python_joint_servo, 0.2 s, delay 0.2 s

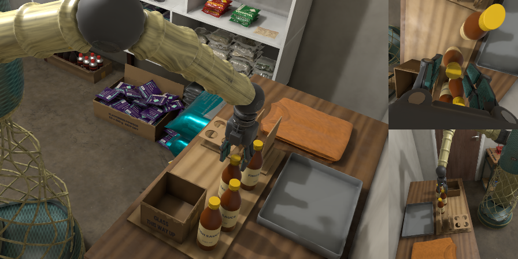R joints 125 37 20 91 -54 -49 -21, 797 -414 217, 0 0 -100, 69 -72 0, 58. Torso joints 808. Camera 377 -1167 1051, 26 71 -66, 96 -27 9
arm.servo_j([2.175, 0.654, 0.357, 1.581, -0.943, -0.853, -0.375])
arm.gripper.move(0.058)
torso.move(0.808)

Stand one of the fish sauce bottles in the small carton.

arm.gripper.move(0.020)
